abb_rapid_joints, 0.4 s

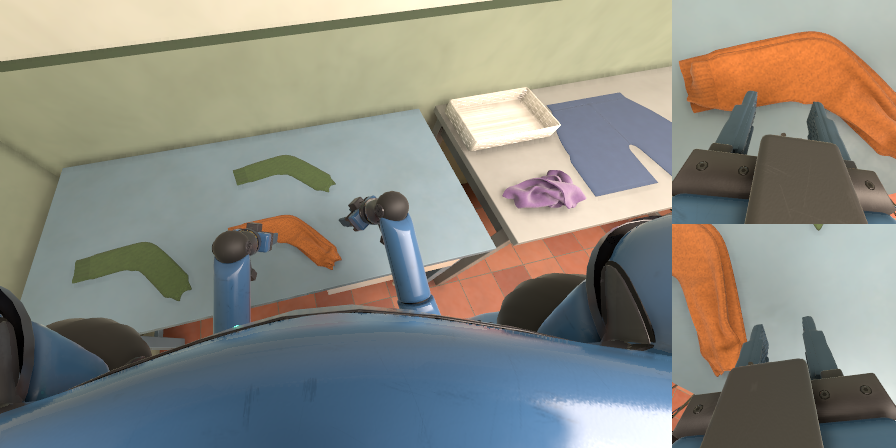R joints -11 -7 124 16 -90 -28, 452 -80 897, 38 36 -85, 68 -73 0, 40. L joints -4 -18 131 2 -83 -9, 418 186 881, 50 -7 -87, -22 -97 -5, 57. Torso joints 676. Base. Camera 92 -6 1581, 44 -4 -90, -9 -100 0
T_ROB_R: MoveAbsJ [-11.1,-6.9,124.1,16.2,-89.7,-28.0], vmax, fine, tool0;
T_ROB_R: g_MoveTo 40.0;
T_ROB_L: MoveAbsJ [-3.6,-18.3,131.4,2.1,-83.2,-9.5], vmax, fine, tool0;
T_ROB_L: g_MoveTo 57.4;
Set_torso [675.6];
Set_base [0.0,0.0,0.0];

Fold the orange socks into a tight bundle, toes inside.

T_ROB_R: MoveAbsJ [2.4,2.5,116.3,21.7,-95.0,-38.6], vmax, fine, tool0;
T_ROB_L: MoveAbsJ [-21.5,-19.7,133.4,0.7,-85.5,-9.8], vmax, fine, tool0;
T_ROB_L: g_MoveTo 65.4;
Set_base [0.0,-0.2,0.0];
